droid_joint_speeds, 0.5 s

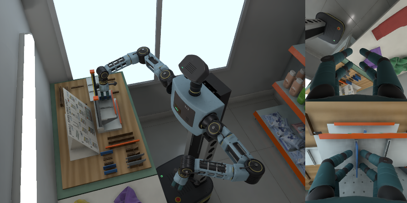R joints 65 94 -74 93 94 -78 -74, 393 -535 172, 5 4 -100, 30 95 5, 16, tips 18 -15 131, 19 16 131, -19 15 131, -19 -15 131. L joints 53 92 -47 132 97 -87 -110, 357 311 251, 7 -11 -99, 87 49 0, 15, tips 19 15 131, 19 -16 131, -19 -15 131, -19 16 131. Torso joints 769. Base. Camera 852 808 1611, -37 -58 -73, -85 52 2

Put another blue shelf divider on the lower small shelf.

[0.08, 0.03, 0.13, 0.02, 0.02, -0.21, -0.01, 0.85, 0.000, 0.000, 0.000, 0.000, -0.002, 0.000, 0.000, -0.002, 0.000, 0.000, 0.000, 0.000, 0.00, 0.00, 0.00, 0.00, 0.00, 0.00, 0.00, 0.87, 0.000, 0.000, 0.000, 0.000, 0.000, 0.000, 0.000, 0.000, 0.000, 0.000, 0.000, 0.000, 0.000, 0.000, 0.000, 0.000]
